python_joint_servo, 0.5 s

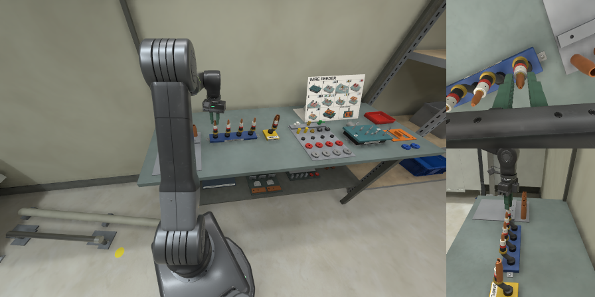R joints 30 40 66 0 74 -167, 522 -338 146, 0 0 -100, 67 74 0, 20. Torso joints 431. Base. Camera -97 -42 620, 62 -35 -70, -49 -87 0
arm.servo_j([0.517, 0.692, 1.159, 0.001, 1.294, -2.923])
arm.gripper.move(0.020)
torso.move(0.431)
base.move(0.000, 0.000, 0.000)

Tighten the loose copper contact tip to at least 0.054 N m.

arm.servo_j([0.519, 0.688, 1.167, 0.001, 1.283, -2.724])
arm.gripper.move(0.000)
